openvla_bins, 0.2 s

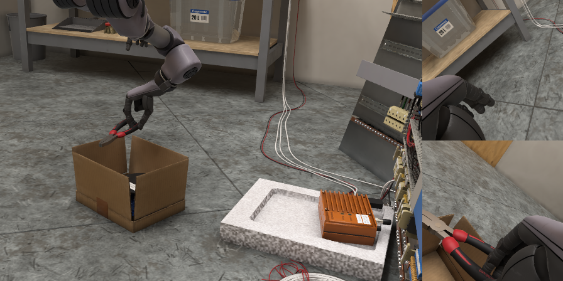R -203 -45 1390, -16 92 37, -93 -26 25, 6, tips 16 38 124, 22 59 126, 5 59 124, -12 43 55, -28 40 50. L -293 -370 1969, -5 94 34, -40 29 -87, 96, tips 15 12 123, 26 -105 124, 5 -106 125, -16 -106 122, -40 -102 103. Base. Camera 662, 5 -94 -34

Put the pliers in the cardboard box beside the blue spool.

128 128 128 128 128 128 0 128 128 128 128 128 128 128 128 128 128 128 128 128 128 128 128 128 128 128 128 128 255 128 128 128 128 128 128 128 128 128 128 128 128 128 128 128 123 139 141
